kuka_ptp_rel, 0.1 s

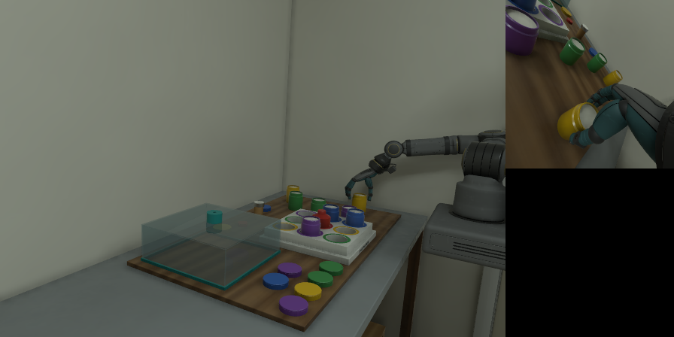R joints 100 83 84 115 -80 45 -9, 448 -168 68, 0 0 -100, 94 35 0, 59, tips 13 4 104, 18 75 105, 3 75 105. Torso joints 530. Base. Camera 61 1247 420, 51 -84 -18, -85 -53 4

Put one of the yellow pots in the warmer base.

GRIP(50.0)
SET_thumb({thumb_x 0.0, thumb_y 1.6, thumb_z 0.0})
SET_index({index_x 0.0, index_y -1.7, index_z 0.0})
SET_middle({middle_x 0.0, middle_y -1.6, middle_z 0.0})
